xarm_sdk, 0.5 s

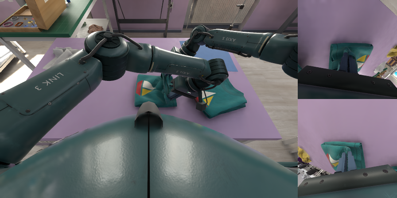R 527 -95 870, -12 50 -86, -3 -87 -50, 5. L 390 -91 869, 13 50 -86, -2 86 50, 2. Base. Head 0 57. Camera 99 0 1309, 54 0 -84, 0 -100 0
right.set_servo_cartesian([527.0, -94.7, 869.7, -150.0, 7.0, 2.0])
right.set_gripper_position(41)
left.set_servo_cartesian([390.1, -90.9, 868.9, 149.6, 7.1, 177.4])
left.set_gripper_position(19)
base.move(0.0, 0.0, 0.0)
head.move(-0.1, 57.3)

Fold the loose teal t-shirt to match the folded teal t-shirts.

right.set_servo_cartesian([527.0, -86.1, 864.7, -150.0, 7.0, 1.9])
right.set_gripper_position(35)
left.set_servo_cartesian([390.1, -82.3, 863.7, 149.6, 7.0, 177.4])
left.set_gripper_position(16)
base.move(0.0, 0.1, 0.0)
